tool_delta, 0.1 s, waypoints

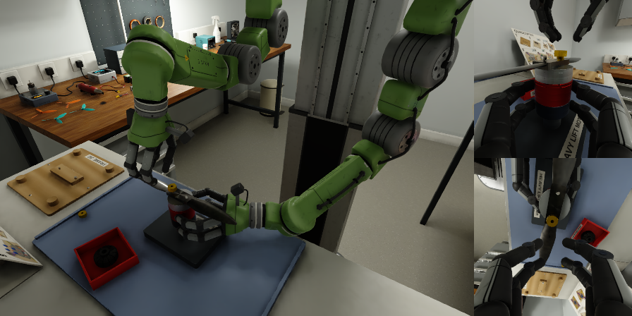R -186 363 491, -17 98 6, -35 0 -94, 29, tips 18 -22 146, 18 23 146, -18 21 147, -18 -21 147. L -121 464 464, -100 0 5, 5 0 100, 49, tips 18 32 146, 18 -33 146, -18 -34 146, -18 33 146. Base. Camera 549, 0 56 83, 100 0 0

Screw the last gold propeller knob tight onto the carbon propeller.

R471506508492502453499t500501500i500499500m500501500r500499500 L500500500500500501486t500466487i500547478m500548478r500454479 B500501500
